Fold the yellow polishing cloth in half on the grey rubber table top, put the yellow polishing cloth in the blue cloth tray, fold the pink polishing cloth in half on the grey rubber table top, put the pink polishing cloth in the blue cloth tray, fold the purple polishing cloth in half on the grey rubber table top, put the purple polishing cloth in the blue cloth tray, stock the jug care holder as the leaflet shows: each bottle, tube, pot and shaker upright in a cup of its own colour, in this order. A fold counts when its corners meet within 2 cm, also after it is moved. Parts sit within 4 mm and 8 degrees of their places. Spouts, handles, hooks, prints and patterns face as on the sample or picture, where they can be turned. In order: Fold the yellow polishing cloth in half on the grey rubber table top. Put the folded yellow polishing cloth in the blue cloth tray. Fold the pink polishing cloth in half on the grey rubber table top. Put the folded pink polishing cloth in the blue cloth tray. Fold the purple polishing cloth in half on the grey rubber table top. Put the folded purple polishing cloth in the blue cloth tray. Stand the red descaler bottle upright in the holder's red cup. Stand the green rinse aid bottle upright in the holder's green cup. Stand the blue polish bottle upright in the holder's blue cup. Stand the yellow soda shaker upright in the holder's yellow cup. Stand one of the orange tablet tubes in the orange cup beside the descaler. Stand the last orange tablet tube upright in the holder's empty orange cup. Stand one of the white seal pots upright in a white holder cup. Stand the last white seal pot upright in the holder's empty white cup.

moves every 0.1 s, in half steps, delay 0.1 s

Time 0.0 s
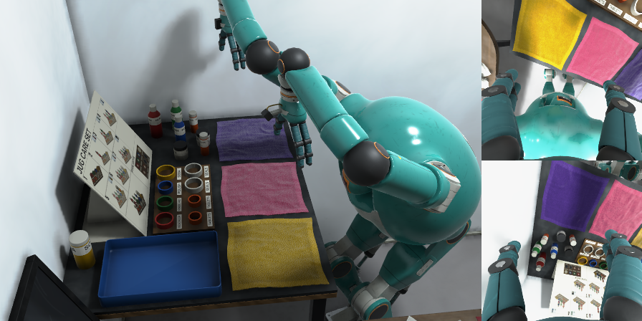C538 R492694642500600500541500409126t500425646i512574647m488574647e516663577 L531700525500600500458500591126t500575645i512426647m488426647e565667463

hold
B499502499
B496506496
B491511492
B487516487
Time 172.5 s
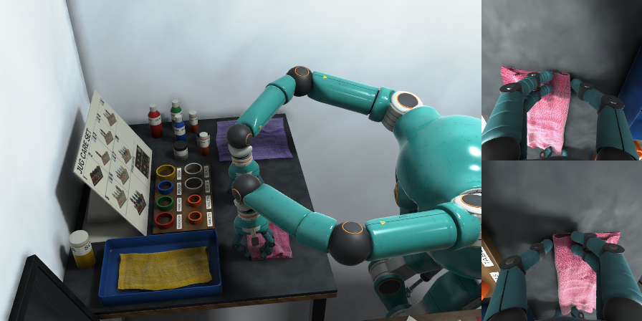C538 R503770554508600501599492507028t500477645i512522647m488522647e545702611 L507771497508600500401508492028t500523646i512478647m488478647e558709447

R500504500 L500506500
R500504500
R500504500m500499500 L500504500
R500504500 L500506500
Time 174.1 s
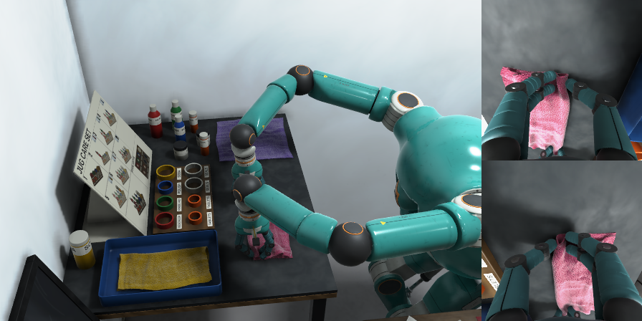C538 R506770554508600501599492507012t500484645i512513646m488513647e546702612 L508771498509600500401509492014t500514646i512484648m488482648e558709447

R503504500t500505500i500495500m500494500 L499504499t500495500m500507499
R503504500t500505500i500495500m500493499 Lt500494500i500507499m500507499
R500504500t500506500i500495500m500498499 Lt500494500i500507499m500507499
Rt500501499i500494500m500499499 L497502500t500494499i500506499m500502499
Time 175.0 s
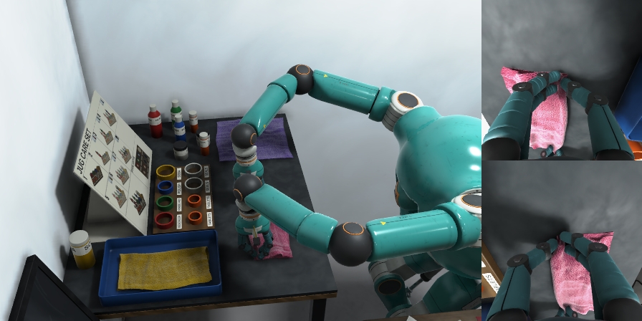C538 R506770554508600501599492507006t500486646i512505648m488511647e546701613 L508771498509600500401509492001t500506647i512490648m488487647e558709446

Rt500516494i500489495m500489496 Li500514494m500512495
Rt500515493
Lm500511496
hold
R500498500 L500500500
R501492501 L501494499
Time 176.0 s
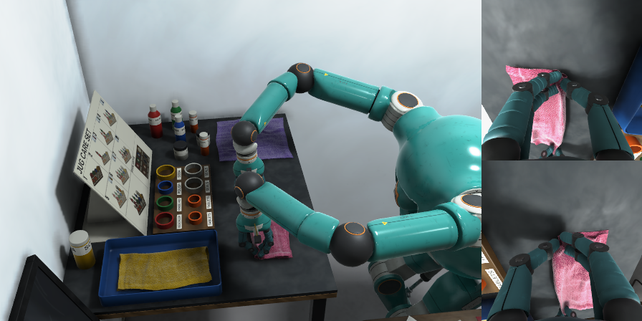C538 R507766554508600501599492507002t500489646i512506647m488509646e547699614 L509767498508600501401508492000t500505646i512492647m488490646e559706445

R514450500 L516450502
R516444502500498503500 L518444502500500503500
R518442502500498503500 L521442502
R521438502500498503500 L524440502500498503500
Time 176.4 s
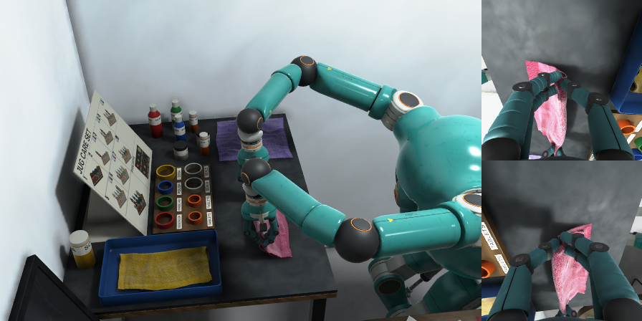C538 R511754554505600501600495508002t500489646i512506647m488509646e550693616 L513755498505600501400505492000t500505646i512492647m488490646e561700443

R520442503500498503500 L524442502500496503500
R518444502500496503500 L524444502500496503500
R511452500500492503500 L524450502500494503500
R503458500500488503500 L525458500500488503500
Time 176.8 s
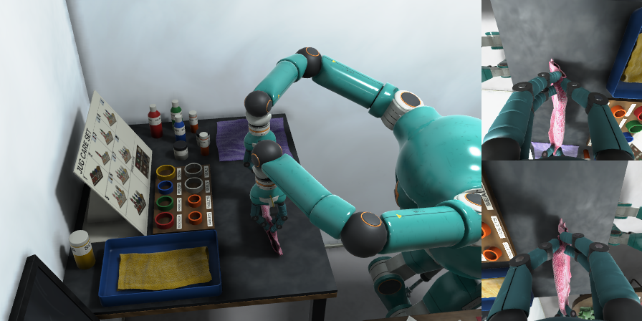C538 R515742555503600500599497510002t500489646i512505647m488509646e552688618 L518743499503600501401503490000t500505646i512492647m488490646e564694440

R494462497499484501500 L525464500499484501500
R487468493499480501500 L525468500500482500500
R485472490500478503500 L527470499500480500500
R483474488500480503500 L527476499499478501500
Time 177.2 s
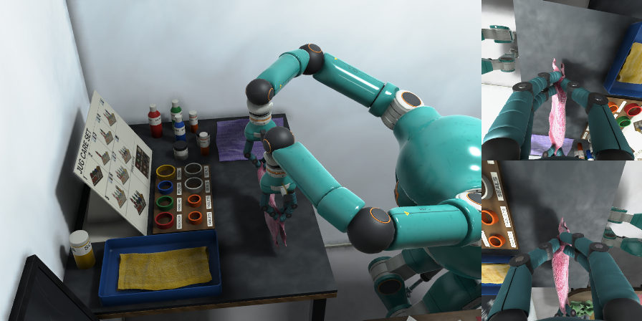C538 R513734554501600500597499523001t500489646i512505647m488509646e552686616 L524735499501600501403501477000t500505646i512492647m488490646e566690438

R482480487500480503500e496488476 L525480500499478501500
R483488488501478501500 L524486502500478500500
R485492487500478500500 L524490502500480500500
R485492487500480500500 L523492503500480500500
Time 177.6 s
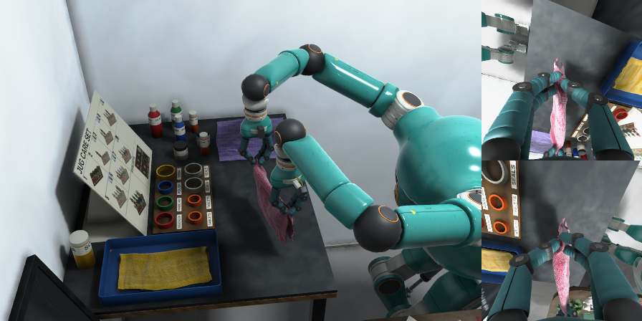C538 R510730551500600500593500537001t500489646i512505647m488508646e551684612 L529731499500600500407500463000t500505646i512492647m488490646e568688437

R485494487499480501500 L521494505501478499500e509488494
R485494487499478501500 L518496505501478499500e509486497
R483496486500478500500 L520496506500480500500
R483496486500478500500 L518496507499480499500
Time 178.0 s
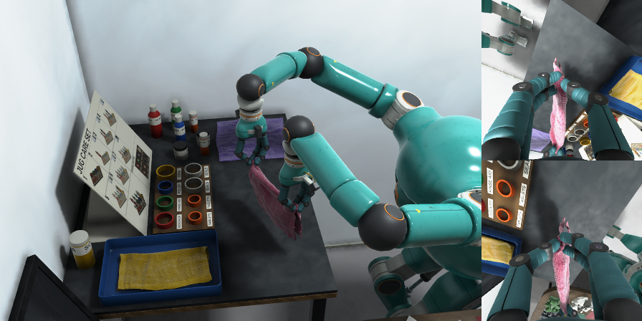C538 R506729548500600500585500553000t500489645i512505647m488508646e549685606 L534730500500600501415500447000t500505646i512492647m488490646e570684435

R485496484500480500500 L515496507499480499500
R486498486501482501500 L515498507500480500500
R489500486501484501500 L513498507500482500500
R489498488499486501500 L511498506501486499500
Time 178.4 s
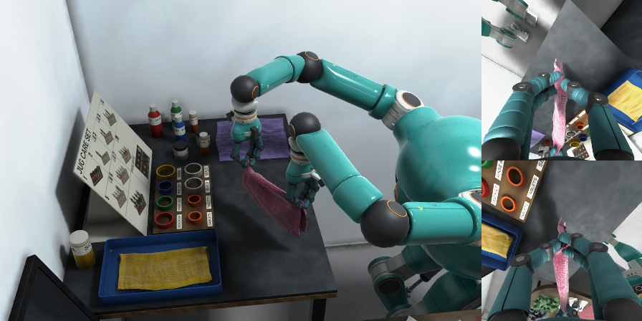C538 R503728545500600500577500564000t500491645i512504646m488507646e548686602 L537729501500600500423500436000t500505646i512492647m488490646e571683436

R490500490499490501500 L508500506501490499500
R493500493500494500500 L504500504500494500500
R496500496500496500500 L503500503500496500500
R499500499500498500500
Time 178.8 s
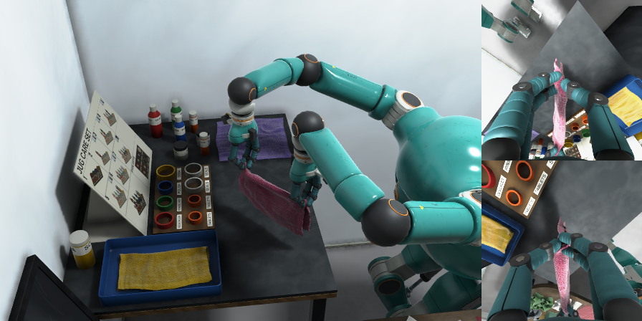C538 R501728543500600500571500570000t500491645i512504646m488507645e548686599 L539729503500600500429501430000t500505646i512492647m488490646e571682436

hold
hold
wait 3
B504500505
B514498518
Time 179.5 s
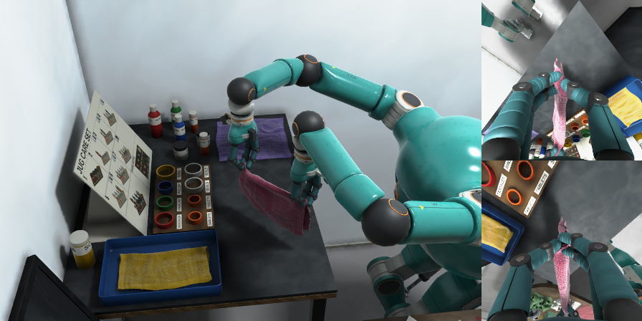C538 R501728543500600500571500571000t500491645i512504646m488507645e548686599 L539729503501600501429501429000t500505646i512492647m488490646e571682436

B527497534
B540497549
B549497560
Rt500512495 B553496565
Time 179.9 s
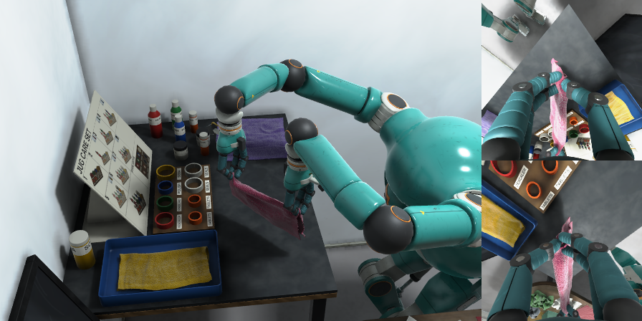C538 R491727528500600500564500577000t500491645i512504646m488507645e531686588 L532728492500600500436500423000t500505646i512492647m488490646e570682428

B553496566
B548497561
Rm500493497 B541497552
B530497538
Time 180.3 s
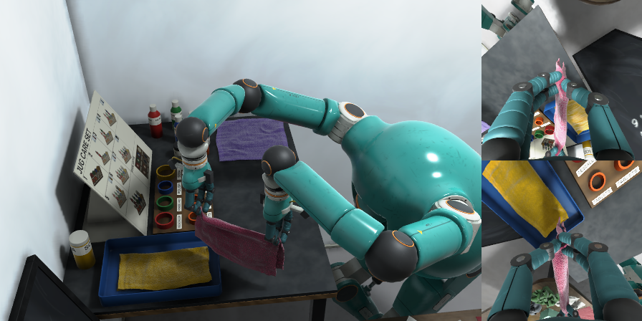C538 R471728495500600500548500588000t500491645i512504646m488507646e500686561 L519729467500600501452501412000t500505646i512492647m488490646e569682412

B517498521
L506496503499500501500
L506496503
hold
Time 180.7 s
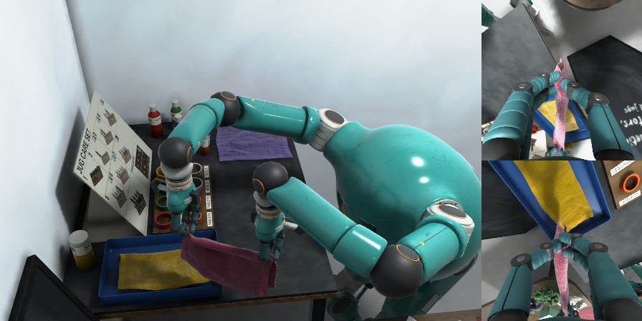C538 R465728480500600500541500591000t500491645i512504646m488507645e489686549 L515729456500600501459501409000t500505646i512492647m488490646e570682406

hold
hold
hold
hold
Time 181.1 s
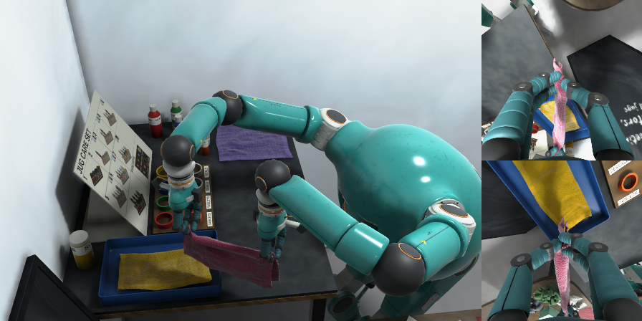C538 R466728481500600500541500591000t500491645i512504646m488507646e490686550 L516729457500600500459500409000t500505646i512492647m488490646e570682406

hold
hold
hold
hold
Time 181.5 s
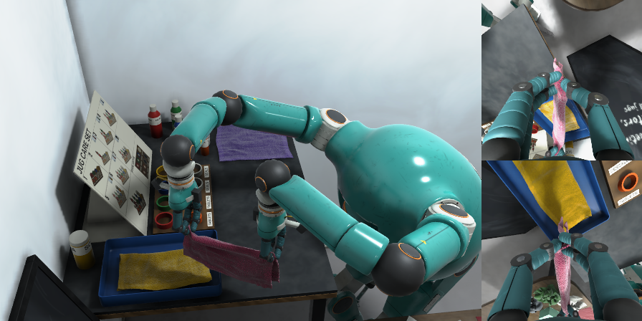C538 R466728481500600500541500591000t500491645i512504646m488507646e490686550 L516729457500600500459500409000t500505646i512492647m488490646e570682406

hold
hold
hold
hold
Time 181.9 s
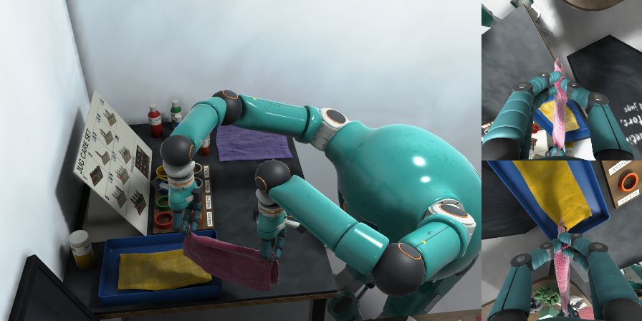C538 R466728481500600500541500591000t500491645i512504646m488507646e490686550 L516729457500600500459500409000t500505646i512492647m488490646e570682406

hold
hold
hold
hold
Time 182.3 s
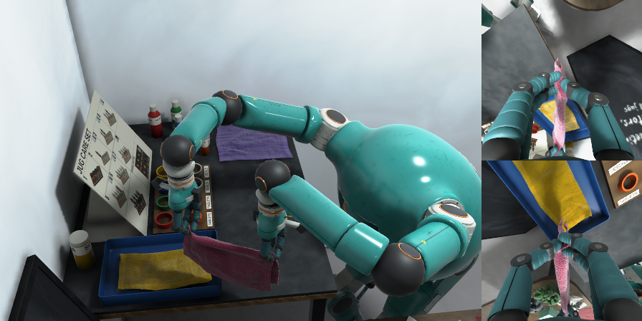C538 R466728481500600500541500591000t500491645i512504646m488507646e490686550 L516729457500600500459500409000t500505646i512492647m488490646e570682406

hold
hold
hold
hold
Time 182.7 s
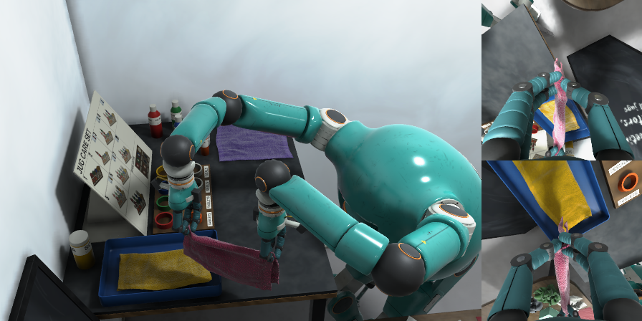C538 R466728481500600500541500591000t500491645i512504646m488507646e490686550 L516729457500600500459500409000t500505646i512492647m488490646e570682406

hold
hold
hold
hold
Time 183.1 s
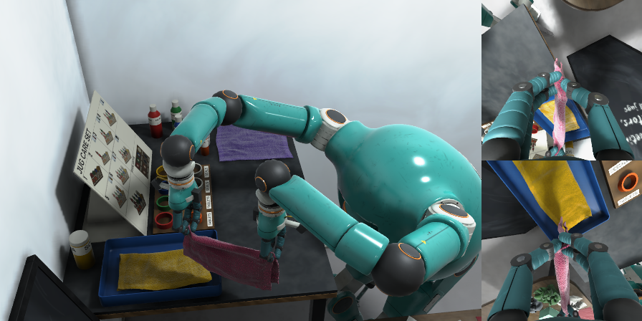C538 R466728481500600500541500591000t500491645i512504646m488507646e490686550 L516729457500600500459500409000t500505646i512492647m488490646e570682406

hold
hold
hold
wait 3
R506500506500502500500 L503500503500502500500
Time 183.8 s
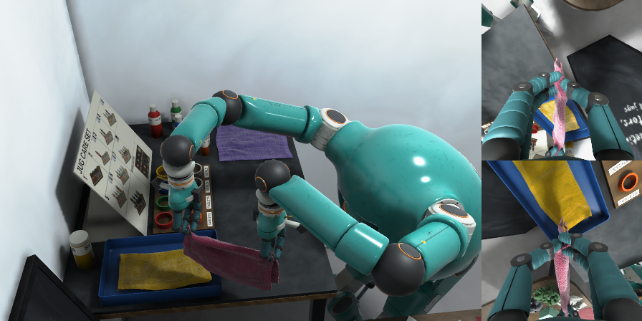C538 R466728481500600500541500591000t500491645i512504646m488507646e490686550 L516729457500600500459500409000t500505646i512492647m488490646e570682406

R510500513500504500500 L507500507500504500500
R517500523500506500500 L511500512500506500500
R522500529500508500500 L515500516500508500500
R529500536500510500500 L519500520500510500500
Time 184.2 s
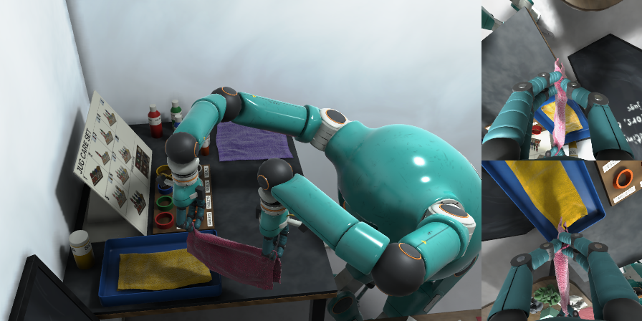C538 R469728484500600500544500590000t500491645i512504646m488507646e489686554 L518729459500600500456500410000t500505646i512492647m488490646e570682406

R535500542500512500500 L522500523500512500500
R539498546500514500500 L524500524500514500500
R540500547501514499500 L525500526500514500500
R540500547500514497500 L524500527499514499500
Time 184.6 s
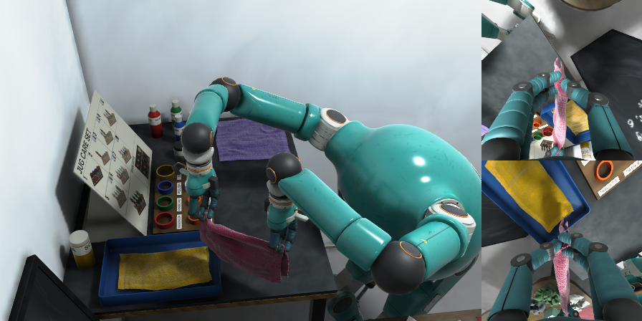C538 R477728494499600500553501585000t500491645i512504646m488507646e488685565 L523729464500600500447500415000t500505646i512492647m488490646e570682406

R542500549500514497500 L522502526499514499500
R542500549501514499500 L522502526501514499500
R540502547500514500500e512490550 L525502526501514499500
R540502547500514500500 L525502526500514500500
